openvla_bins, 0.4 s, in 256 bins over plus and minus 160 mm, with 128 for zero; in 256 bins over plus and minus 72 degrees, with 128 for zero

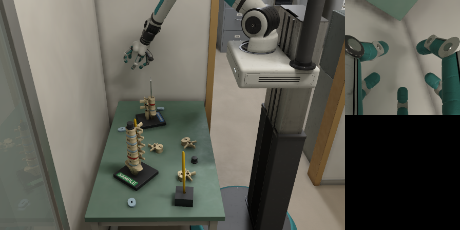R -215 -296 1784, -45 61 65, -84 -54 -8, 73, tips 0 -45 146, 43 -14 147, 26 37 146, -26 36 146, -43 -14 146. Base. Camera 1679, 0 -86 -51

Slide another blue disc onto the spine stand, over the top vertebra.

154 182 145 145 88 73 118 128 128 128 128 128 128 128 128 128 128 128 128 128 128 128 128 128 128
